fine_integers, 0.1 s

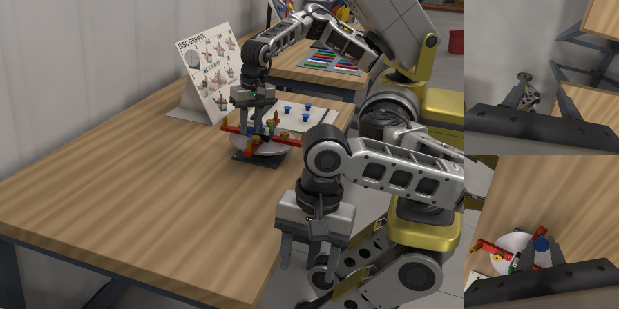R 398 28 136, 0 0 -100, 70 71 0, 27. L 107 548 162, 0 -1 -100, 100 1 0, 61. Base. Camera 12 1158 662, 32 -83 -45, -92 -38 5
39810,2753,13581,-11960,-29042,-23,2699,10683,54795,16190,22100,22297,-88,6086,0,0,0

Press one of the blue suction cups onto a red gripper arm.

39806,2757,13281,-11976,-29080,-1,0,10702,54784,16197,22096,22298,-102,6086,-1,-1,1
